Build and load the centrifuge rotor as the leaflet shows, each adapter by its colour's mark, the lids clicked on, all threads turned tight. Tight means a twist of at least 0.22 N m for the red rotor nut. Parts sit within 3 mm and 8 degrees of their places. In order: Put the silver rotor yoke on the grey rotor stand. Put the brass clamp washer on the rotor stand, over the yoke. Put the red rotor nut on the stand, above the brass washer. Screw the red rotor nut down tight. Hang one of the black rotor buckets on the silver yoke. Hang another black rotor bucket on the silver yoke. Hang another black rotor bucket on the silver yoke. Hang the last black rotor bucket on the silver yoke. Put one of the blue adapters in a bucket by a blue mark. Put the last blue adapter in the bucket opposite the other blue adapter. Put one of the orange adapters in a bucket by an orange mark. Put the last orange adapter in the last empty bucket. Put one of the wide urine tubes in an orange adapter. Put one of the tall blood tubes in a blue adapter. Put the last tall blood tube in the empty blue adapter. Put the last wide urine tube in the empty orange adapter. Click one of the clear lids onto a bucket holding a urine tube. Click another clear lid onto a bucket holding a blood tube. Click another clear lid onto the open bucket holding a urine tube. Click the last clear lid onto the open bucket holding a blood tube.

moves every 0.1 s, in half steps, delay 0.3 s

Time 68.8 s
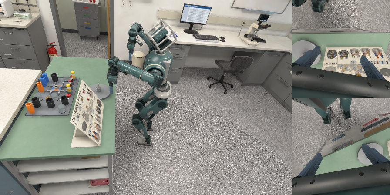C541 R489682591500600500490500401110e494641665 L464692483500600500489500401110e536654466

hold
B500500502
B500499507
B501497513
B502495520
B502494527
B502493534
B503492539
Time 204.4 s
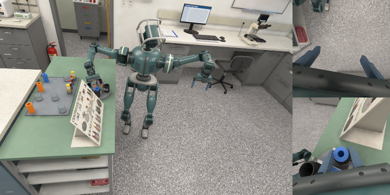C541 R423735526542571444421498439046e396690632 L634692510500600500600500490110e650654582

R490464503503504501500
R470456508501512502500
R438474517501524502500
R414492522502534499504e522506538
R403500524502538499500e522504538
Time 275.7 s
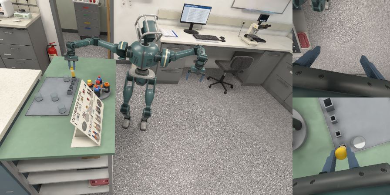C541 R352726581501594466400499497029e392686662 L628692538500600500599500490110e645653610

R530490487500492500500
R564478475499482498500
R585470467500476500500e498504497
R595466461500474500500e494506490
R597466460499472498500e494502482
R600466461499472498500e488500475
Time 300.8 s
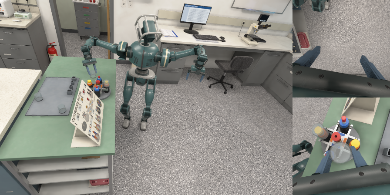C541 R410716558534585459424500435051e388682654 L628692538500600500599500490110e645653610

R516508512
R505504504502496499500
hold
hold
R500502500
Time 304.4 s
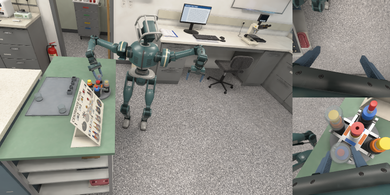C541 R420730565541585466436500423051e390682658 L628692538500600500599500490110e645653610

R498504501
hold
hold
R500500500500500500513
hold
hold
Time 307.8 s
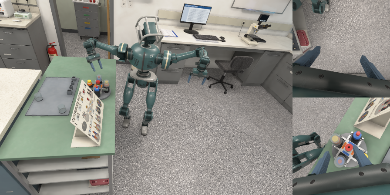C541 R422703551541585466436500423064e390683643 L630692525500600499599500490110e647653599

B552514500
B544512500
B533509501
B520506500
hold
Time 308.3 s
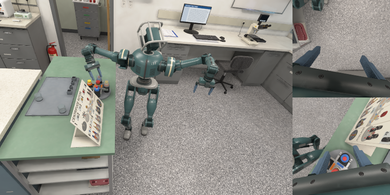C541 R427703520541585466436500423064e395683611 L635692494500600500599500490110e652653568

hold
hold
hold
hold
hold
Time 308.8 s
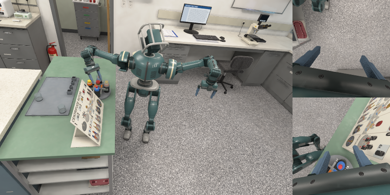C541 R428703513541585466436500423064e397683601 L637692487500600500599500490110e654653558

hold
R473508509501506502504
R444518519504512502500
R420526525505518504500
R406532524506522506500
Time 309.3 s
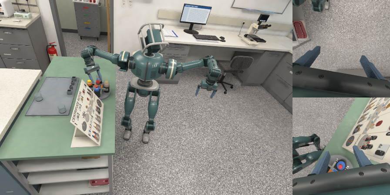C541 R428703513540585466436500423064e397683602 L637692487500600500599500490110e654653558

R397538518507526508500
R395540510509528508500e503496505
R394544496511530507500e494502490
R398546483511532507500
R406546464511532507500
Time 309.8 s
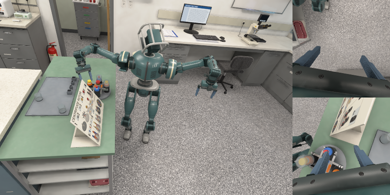C541 R404711518529588463422500438068e401681610 L637692487500600500599500490110e654653558

R413546449511532507500
R424546433510532506500
R436544421510532506500
R449542412510530506500
R459538406509528504500
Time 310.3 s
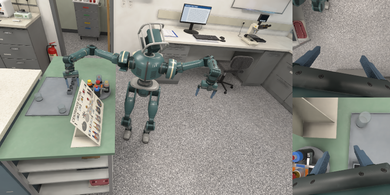C541 R377724510514593467407501464068e397681600 L637692487500600500599500490110e654653558

R471534401509526504500
R480532405509522504500
R488532424505516501500
R493528448501512502500
R497514471
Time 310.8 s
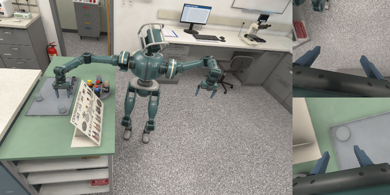C541 R365735486504597474401501489068e392688572 L637692487500600500599500490110e654653558

hold
hold
R502500499500500500500
hold
R502504499
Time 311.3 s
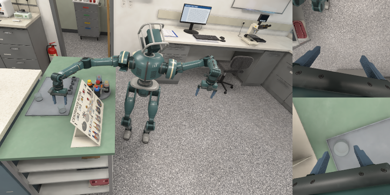C541 R364739476501597476400500496068e394691558 L637692487500600500599500490110e654653558

R502520496
R501540495
R501548497
R500546500
R500534500501500502500
R500520500
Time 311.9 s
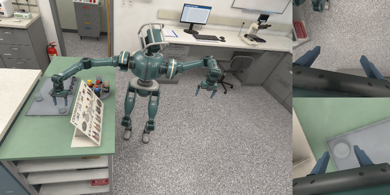C541 R364744476501597476400500496068e395693558 L637692487500600500599500490110e654653558

R500508500
R498502501
hold
R500500500500500500460
R500500500500500500460
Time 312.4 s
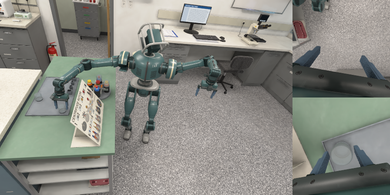C541 R364752475501597476400500496068e395695557 L637692487500600500599500490110e654653558

R500500500500500500460
R500500500500500500460
R500500500500500500490
R500500500500500500490
R500494500500500500490
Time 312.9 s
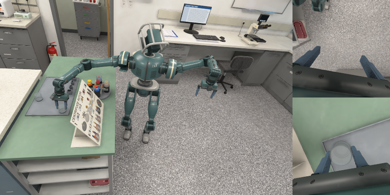C541 R364752476501597476400500496053e395695557 L637692487500600500599500490110e654653558

R500482500
R500470500
R500464500
R500470500
hold
R502496499
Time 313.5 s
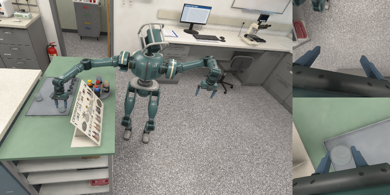C541 R364748476501597476400500496052e395694557 L637692487500600500599500490110e654653558

hold
R500500500
hold
hold
hold
R499500503
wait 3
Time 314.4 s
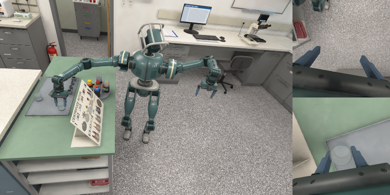C541 R364744476500597476400500496052e395693557 L637692487500600500599500490110e654653558

R515488526500496500500
R532474555499490498500
R541464576499488498500
R546460584501486497500
R548460588502484499500
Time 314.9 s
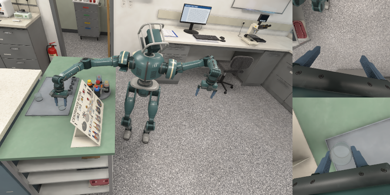C541 R365744478501597476400499495052e394692561 L637692486500600500599500490110e654653558

R549460589502484499500e507472595
R551460588501484497500e515478595
R551458588501484497500e520480587
R549460589501484497500
R548460588499484498500
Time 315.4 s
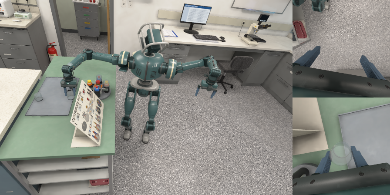C541 R377733501503597476402499482052e393684587 L637692487500600500599500490110e654653558

R551458588499484498500
R551458588502484499500e542494582
R548466588502484499500e546502575
R545476582501486497500
R537490564501490497500
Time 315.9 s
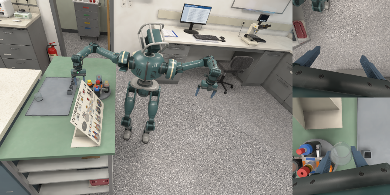C541 R391722525507597477405499467052e401678611 L637692487500600500599500490110e654653558

R525504543500492500500
R513506523
hold
hold
hold
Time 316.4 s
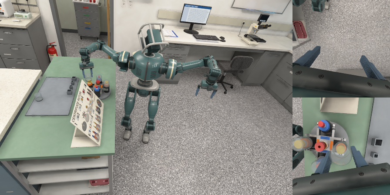C541 R402718544510597478410500457052e413679628 L637692487500600500599500490110e654653558

R499502498502500499500
R498504497
R499508498
R500512500
R500518500
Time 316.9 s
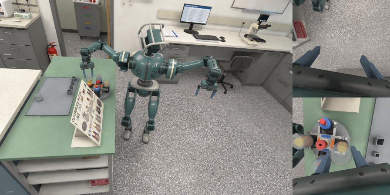C541 R402718544511597479410500456052e413679628 L637692487500600500599500490110e654653558

R500522500
R500530500
R500536500
R500538500
R500534500e500508500
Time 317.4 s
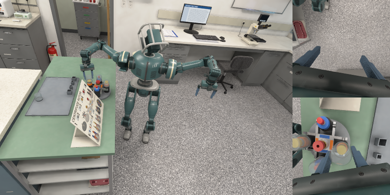C541 R402723544511597479410500456052e414679629 L637692487500600500599500490110e654653558

R500526500
R500518500
R500514500
R500514500
R502520499
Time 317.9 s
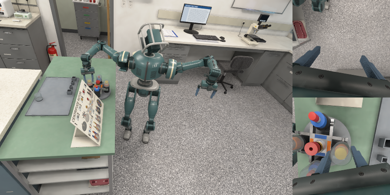C541 R402732544511597479410500456052e414680629 L637692487500600500599500490110e654653558

R502526499
R501532497
R501538497503500498500
hold
R500538500
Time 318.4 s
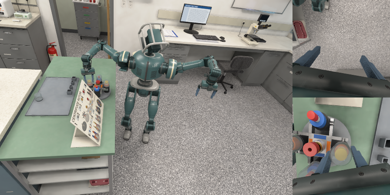C541 R402733544510597478410499456052e414680629 L637692487500600499599500490110e654653558

hold
hold
R500520500
R498506501503498498500
R498496501
R499488503502500499500
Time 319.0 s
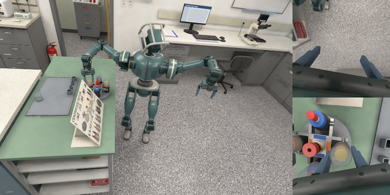C541 R402733544510597478410499457052e414680629 L637692487500600499599500490110e654653558

R501488502
hold
hold
hold
R500500500
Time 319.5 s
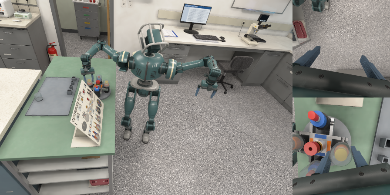C541 R402732544511597479410501456052e414679629 L637692487500600500599500490110e654653558

R499502498
R499506498e499508503
R500508500
hold
hold
R500502500500500500511
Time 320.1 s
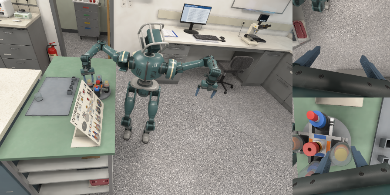C541 R402733544511597479410501456052e414680629 L637692487500600500599500490110e654653558

hold
hold
hold
R500496500
R502474499
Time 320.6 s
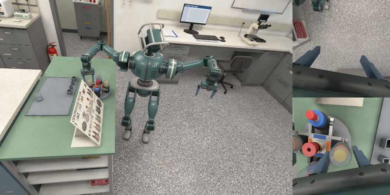C541 R402733544511597479410501456063e414680629 L637692487500600500599500490110e654653558

R500448500
R497424499
R490414494497504499500e490496487
R464442482495516499500e484498479
R437474471494528497504e478498474
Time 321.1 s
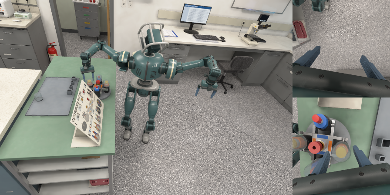C541 R402725544511597479410501456063e414679629 L637692487500600500599500490110e654653558

R425496467492534498500e479500475
R423506463490534499500e480504477
R424512465490534499500
R423518466491534501500
R421522467491534501500
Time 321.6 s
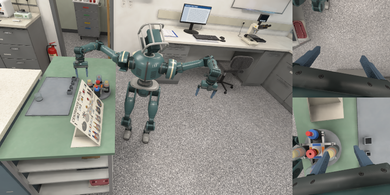C541 R386715537507595470402501479067e408679622 L637692487500600500599500490110e654653558

R420524465489534502500
R420524465490534503500
R421522467490534503500e482510469
R421522467490534503500
R421524467491534505500
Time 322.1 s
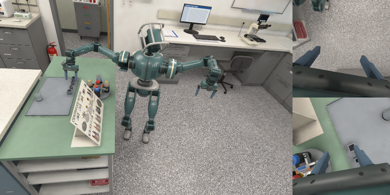C541 R367720528498592462400501508067e404679616 L637692487500600500599500490110e654653558

R422522469491534505500
R421522467490536506500
R419522468491536508500
R420522470492534507500
R420522470492534507500
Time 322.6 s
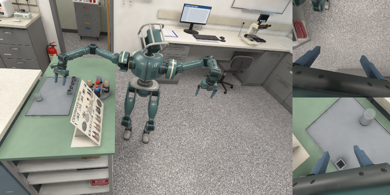C541 R346726519483589457408501539067e398681605 L637692487500600500599500490110e654653558

R419522468492534509500
R419520468492534509500
R423520471493534508500
R424520472493534508500
R427520473494530510500
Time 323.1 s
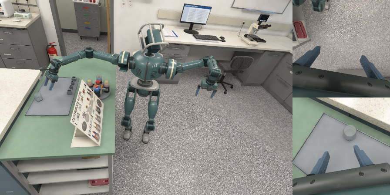C541 R324732510464584459425501566067e394684591 L637692487500600500599500490110e654653558

R442522480496524509500
R464522486499516505500
R481512495500508504500
hold
R498500501
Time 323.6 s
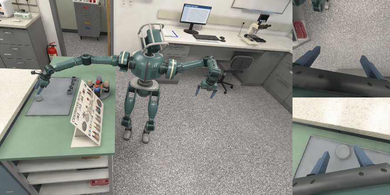C541 R306738503449579466445500583067e393690570 L637692487500600500599500490110e654653558

hold
R500504500
R499520498
R501540497499502498500
R501548497
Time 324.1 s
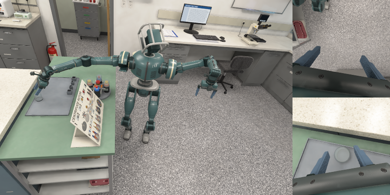C541 R305739502448579467447500585067e393691566 L637692487500600500599500490110e654653558

R499544498
R500532500
R502520499
hold
R500502500
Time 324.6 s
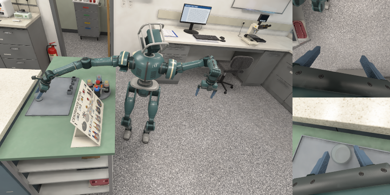C541 R305750502448579468447500585067e394694563 L637692487500600500599500490110e654653558

R500500500500500500460
R500500500500500500460
R500500500500500500460
R500500500500500500460
R500500500500500500490
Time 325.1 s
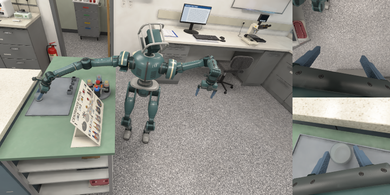C541 R305751502448579467447500585060e394695563 L637692487500600500599500490110e654653558

R500500500500500500490
R500498500500500500490
R500488500
R500476500
R500468500
R500466500
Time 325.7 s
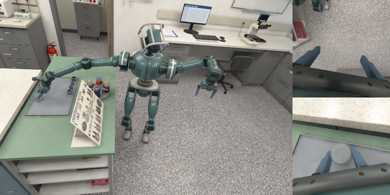C541 R305751502448579468447500585051e394695563 L637692487500600500599500490110e654653558

R500478500
hold
R500500500
hold
R503498501500498500500
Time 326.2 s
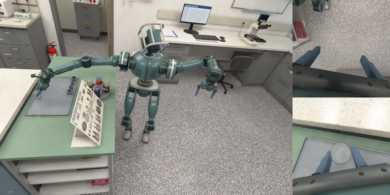C541 R305744502448579467447500585051e393693565 L637692487500600500599500490110e654653558

R521494504500488500500
R543488507500478500500
R563484512500472500500
R573482511499466498500
R578482511499464498500
R579480512499464498500e510476573
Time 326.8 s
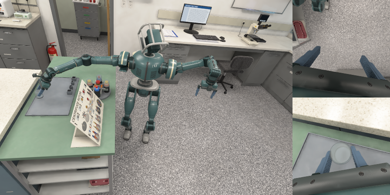C541 R309743503451579463440500580051e392690573 L637692487500600500599500490110e654653558

R579480512501464497500
R578482511501464497500
R577482513500464500500
R577480513499464498500
R579480512499464498500
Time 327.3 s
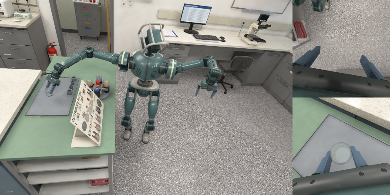C541 R330737506465579449418500557051e394682593 L637692487500600500599500490110e654654558

R579480512500464500500e518498543
R580480514500462500500e517506541
R578480515501462497500
R578480515501464497500
R578480515499464498500
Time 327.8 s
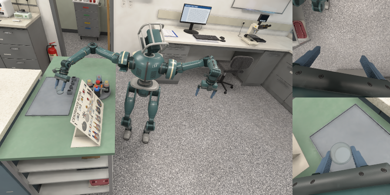C541 R351732510483579441404499527051e399679607 L637692487500600500599500490110e654654558

R578478515500464500500
R578480515500464500500
R578480515499464498500
R578478515499464498500e512514521
R576478516500464500500
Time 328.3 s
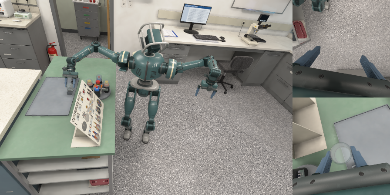C541 R372726515504579439400500494051e404679616 L637692487500600500599500490110e654653558

R576482516500464500500
R577480518501464497500
R577480518501464497500
R577480518500464500500
R575482519500464500500
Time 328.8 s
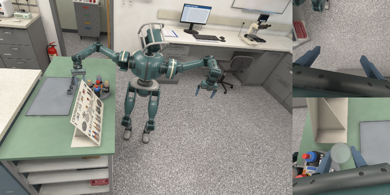C541 R394721519523579443408499461051e407681621 L637692487500600500599500490110e654653558

R573486518499466498500e501512502
R567492517499468498500e499510498
R551500512500476500500e498506497
R536506510502484499500
R516506504
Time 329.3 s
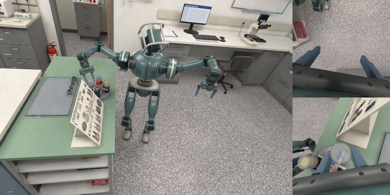C541 R415716525541579454426500433051e408682623 L637692487500600500599500490110e654653558

R505502501
hold
hold
R499502498
R501506497498498501500
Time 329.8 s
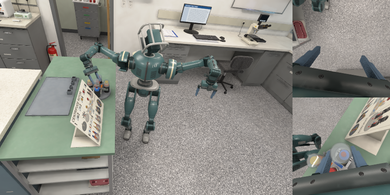C541 R423717527547579461436500424051e408683623 L637692487500600500599500490110e654653558

R501508497
R502512499500500500500
R500518500
R500522500
R500530500
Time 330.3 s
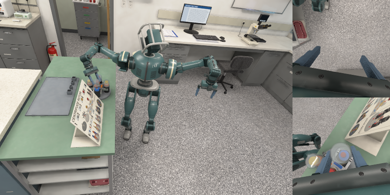C541 R423718526547579460436499423051e408683622 L637692487500600500599500490110e654653558

R500536500
R500538500
R501536502
R501526502
R498516501
